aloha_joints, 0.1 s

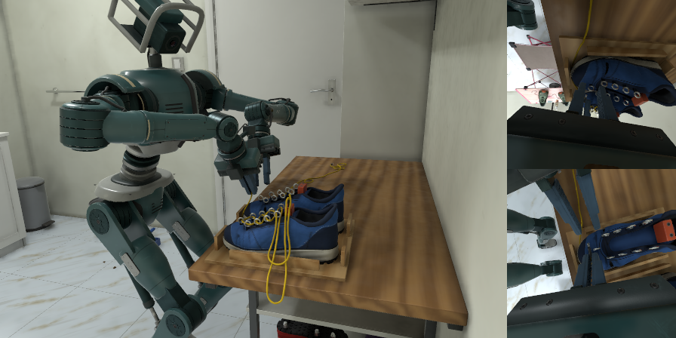R joints 93 59 -100 124 -87 54 -31, 396 -125 109, 12 48 -87, 99 3 16, 4. L joints 75 24 -81 117 63 -69 1, 397 -60 113, 24 -48 -84, 97 4 25, 22. Torso joints 308. Base. Camera 802 -1015 435, -39 88 -27, 92 40 -3
[1.305, 0.422, -1.421, 2.038, 1.104, -1.207, 0.021, 0.20, 1.624, 1.030, -1.749, 2.163, -1.511, 0.943, -0.549, 0.04, 0.308, 0.000, 0.000, 0.000]

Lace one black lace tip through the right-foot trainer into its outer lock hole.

[1.309, 0.380, -1.415, 1.972, 1.174, -1.225, 0.002, 0.20, 1.606, 1.083, -1.748, 2.163, -1.497, 0.930, -0.630, 0.00, 0.308, 0.000, 0.000, 0.000]
